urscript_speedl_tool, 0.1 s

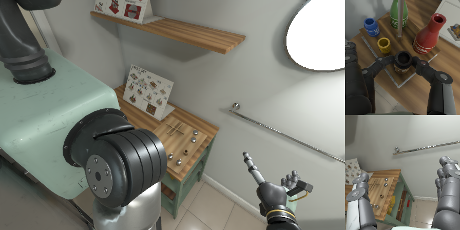R 322 459 257, 32 21 92, 90 25 -37, 126, tips 0 -75 145, 23 74 147, 0 74 147, -23 74 147. L -497 756 909, 4 59 81, 100 -1 -4, 27, tips 0 24 144, 23 -87 141, 0 -21 146, -23 -89 140. Base. Camera 851, 3 68 73, 100 -4 0

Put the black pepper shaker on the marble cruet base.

speedl(in_tool([0.000, 0.000, 0.000, 0.00, 0.00, 0.00]), a=5) # right
rq_move(0) # right
set_thumb([0.000, 0.000, 0.000]) # right
set_index([0.000, 0.000, 0.000]) # right
set_middle([0.000, 0.000, 0.000]) # right
set_ring([0.000, 0.000, 0.000]) # right
speedl(in_tool([-0.013, -0.006, 0.015, 0.00, 0.00, 0.00]), a=5) # left
rq_move(229) # left
set_thumb([0.000, 0.000, 0.000]) # left
set_index([0.000, 0.000, 0.000]) # left
set_middle([0.000, 0.000, 0.000]) # left
set_ring([0.000, 0.000, 0.000]) # left
set_base([0.000, 0.000, 0.00])
